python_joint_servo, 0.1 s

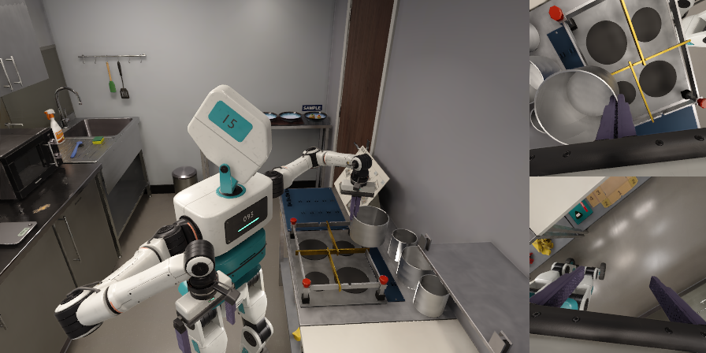R joints 110 74 -78 120 -68 114 -128, 330 -330 310, 0 0 -100, 0 -100 0, 128. L joints 96 96 -77 115 -82 108 -41, 310 472 236, -1 0 -100, -87 -48 1, 2. Torso joints 400. Base. Camera 781 -631 1046, -58 66 -47, 75 66 -1
right.servo_j([1.924, 1.284, -1.354, 2.098, -1.179, 1.987, -2.232])
right.gripper.move(0.128)
left.servo_j([1.672, 1.671, -1.340, 2.007, -1.436, 1.885, -0.709])
left.gripper.move(0.002)
torso.move(0.400)
base.move(0.000, 0.000, 0.000)

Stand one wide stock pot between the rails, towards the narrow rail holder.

right.servo_j([1.924, 1.288, -1.354, 2.099, -1.179, 1.986, -2.234])
left.servo_j([1.656, 1.592, -1.314, 2.119, -1.388, 1.862, -0.514])
left.gripper.move(0.000)
